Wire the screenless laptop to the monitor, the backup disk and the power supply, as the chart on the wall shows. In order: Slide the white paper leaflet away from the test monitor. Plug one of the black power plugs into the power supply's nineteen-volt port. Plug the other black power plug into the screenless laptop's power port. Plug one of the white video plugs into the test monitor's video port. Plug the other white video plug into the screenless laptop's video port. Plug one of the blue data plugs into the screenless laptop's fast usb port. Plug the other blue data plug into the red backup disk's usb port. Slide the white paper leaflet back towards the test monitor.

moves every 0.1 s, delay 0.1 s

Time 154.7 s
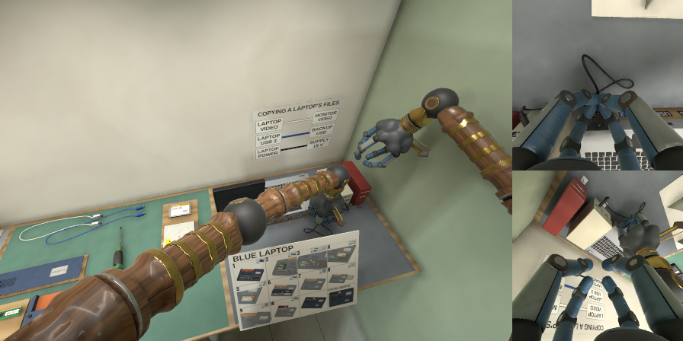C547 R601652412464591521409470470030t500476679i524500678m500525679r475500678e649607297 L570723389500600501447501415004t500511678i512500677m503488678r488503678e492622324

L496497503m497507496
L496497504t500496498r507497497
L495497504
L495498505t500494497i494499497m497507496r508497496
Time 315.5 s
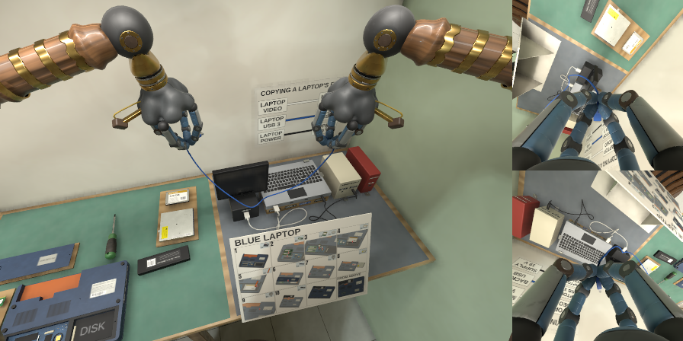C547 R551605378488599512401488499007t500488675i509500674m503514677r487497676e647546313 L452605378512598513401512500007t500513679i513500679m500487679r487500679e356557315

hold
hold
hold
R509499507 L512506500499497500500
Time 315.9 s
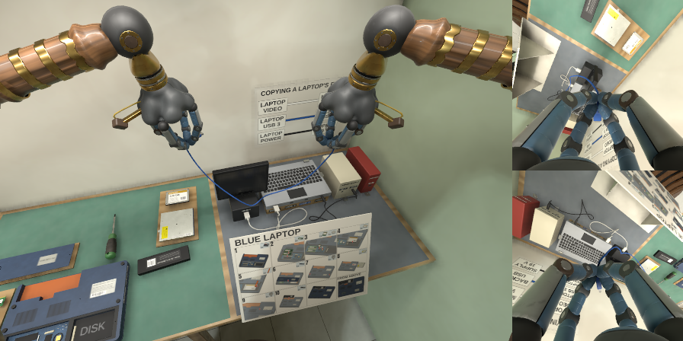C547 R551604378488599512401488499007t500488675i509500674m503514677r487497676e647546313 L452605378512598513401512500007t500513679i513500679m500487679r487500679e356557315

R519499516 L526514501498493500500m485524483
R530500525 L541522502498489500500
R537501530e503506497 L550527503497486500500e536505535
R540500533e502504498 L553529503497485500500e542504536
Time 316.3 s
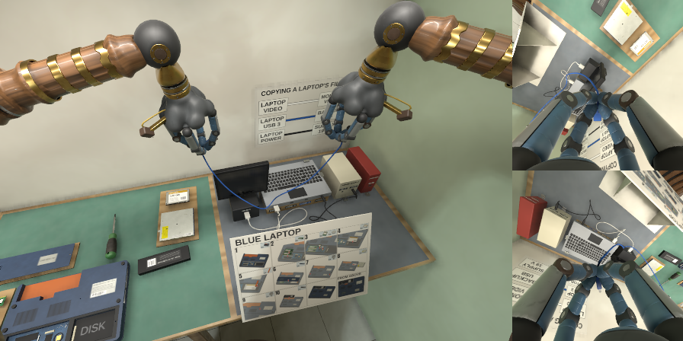C547 R561604387488599511401488499007t500488675i509500674m503514677r487497676e649548312 L465612379511599511402512488007t500513679i513500679m500487679r487500679e364559323

R539499533e500504501 L552528502497485500500
R537498532e498505504 L552528501497485500500
R535498531e496504506 L551529502498485500500r521483486
R529499526e495503507 L551529502498486500500
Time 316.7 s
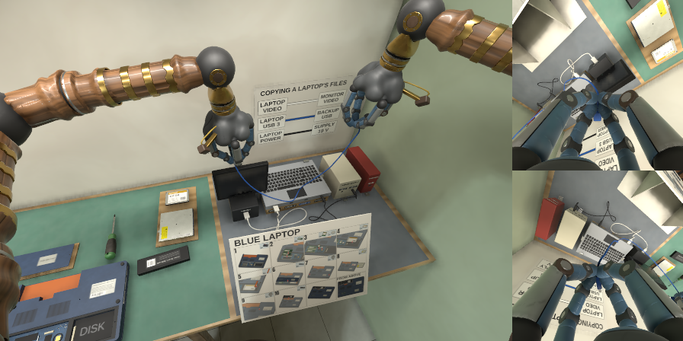C547 R577605402487599511401487499007t500488675i509500674m503514677r487497676e649550311 L488625380507599508407510465007t500513679i513500679m500487679r487500679e382561337

R521499519 L551529503498486500500
R511498509 L551528503498485500500
L551529502498485500500r521483485
L550529502499485500500e554516514
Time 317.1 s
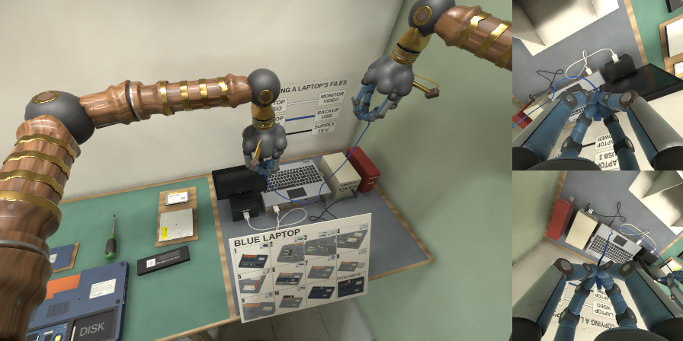C547 R585605409487599511401487499007t500488675i509500674m503514677r487497676e648551312 L510638382505600504417506444007t500513679i513500679m500487679r487500679e404568348

L550529503499485501500e557516511
L551528503499485501500e559516508
L551529503499485500500m485523483e558518504
L551529503499485500500r522483485e557518500
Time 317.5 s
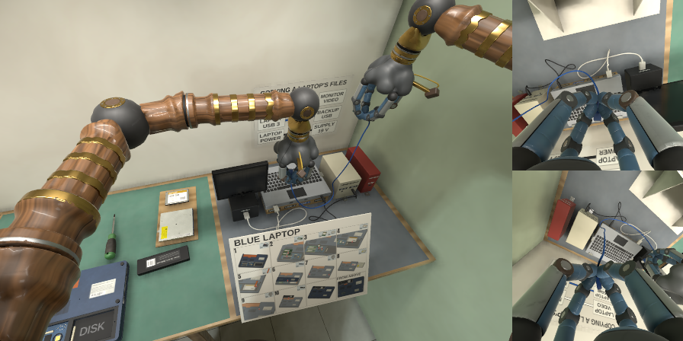C547 R585604409488599512401488499007t500488675i509500674m503514677r487497676e648550312 L533651384501600502432502427007t500513679i513500679m500487679r487500679e429574353

L549529503499486500500e559517497
L541532500500490500500m485523483
L531536498501494500500
L517542494
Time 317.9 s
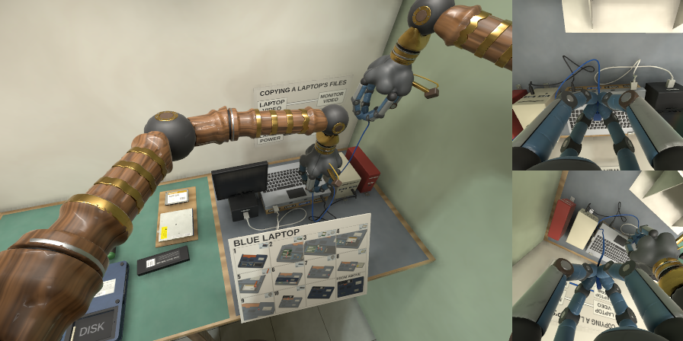C547 R585605409488599512401488499007t500488675i509500674m503514677r487497676e647550312 L553666385499600499446499416007t500513679i513500679m500487679r487500679e452582352

L505545492e511525493
L499543491505500499500e504521495
L500538492509500500500m484524483e504517495
L501535491512500501500t500499500e506515495
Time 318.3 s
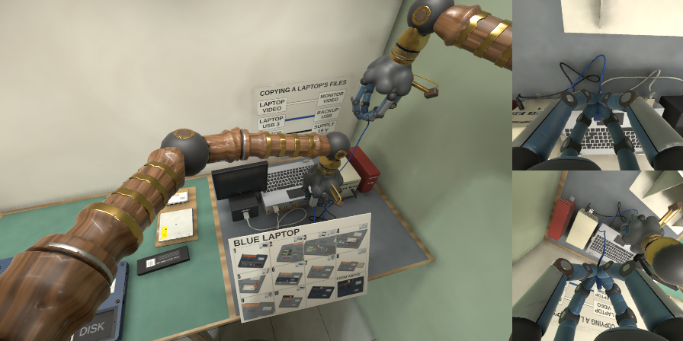C547 R585605409488599512401488499007t500488675i509500674m503514677r487497676e647550312 L556685382499600504448503415007t500513679i513500679m500487678r487500679e459591349

L501531492513500501500e506513495
L500525493512501501500t500499499e507510496
L499518495509501501500e508506497
L499509497505500501500e506505497
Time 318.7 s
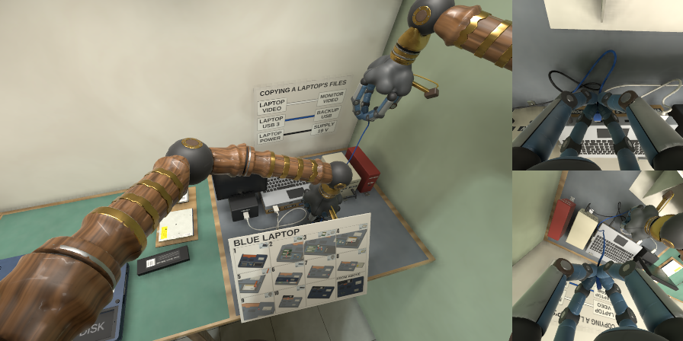C547 R585605409488599512401488499007t500488675i509500674m503514677r487497676e647550312 L557698380496598521447516417007t500513679i513500679m500487678r487500679e461596348

Le504504498
hold
L499499499m484524484
hold
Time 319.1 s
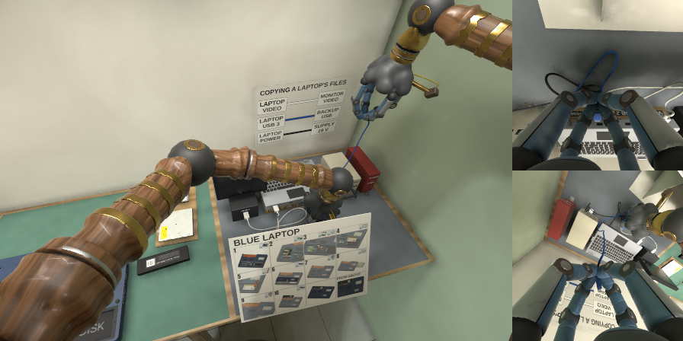C547 R585604409488599512401488499007t500488675i509500674m503514677r487497676e647550312 L557699380496597523447518417007t500513679i513500679m500487678r487500679e462597347

hold
L499499499t500499500
L498500500
hold
Lt500499500
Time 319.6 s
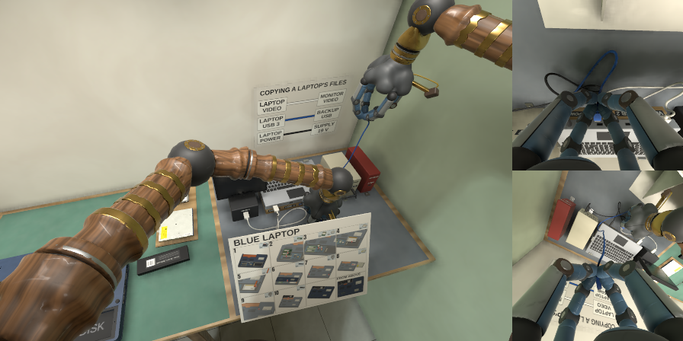C547 R585604409488599512401488499007t500488675i509500674m503514677r487497676e647550312 L557700380496597523447518417006t500513679i513500679m500487679r487500679e462597347

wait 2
L499498501500498501500r523483485
L498497503500497502500
L498497504501497502500
L498498504501497502500t500499499m484525483r523484484
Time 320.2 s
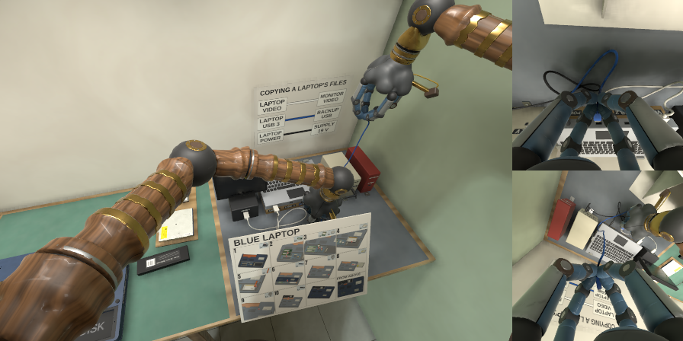C547 R585604409488599512401488499007t500488675i509500674m503514677r487497676e647550312 L557699381494597523449517416006t500513679i513500679m500487679r487500679e463597347

L498499504
L498500503500499500500
L498501503
L497501503
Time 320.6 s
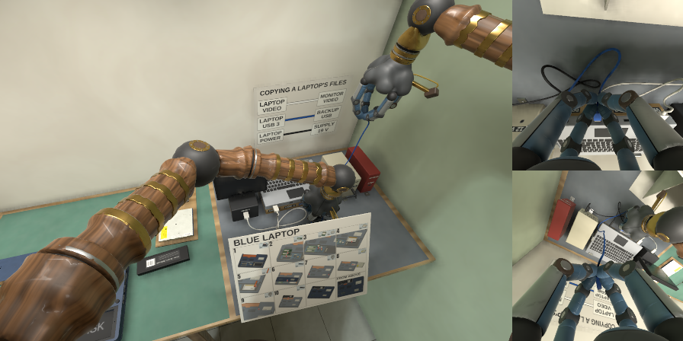C547 R585604409488599512401488499007t500488675i509500674m503514677r487497676e647550312 L556699383491597523451516414006t500513679i513500679m500487679r487500679e465597347

L497501503m484525483
L498501503
L498500502
L498499502
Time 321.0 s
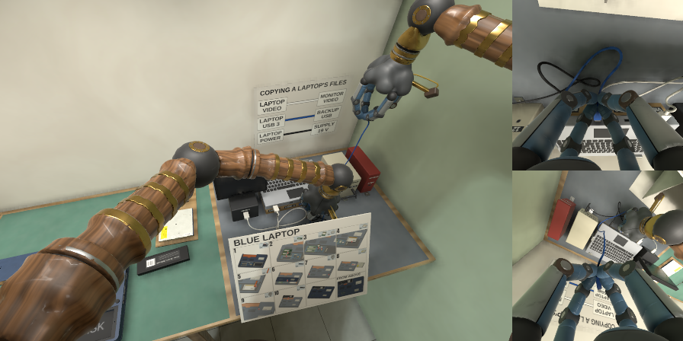C547 R585604409488599512401488499007t500488675i509500674m503514677r487497676e647550312 L555700385491597523451516414006t500513679i513500679m500487679r487500679e465598346

L498499503
L498499504r522483484
hold
hold
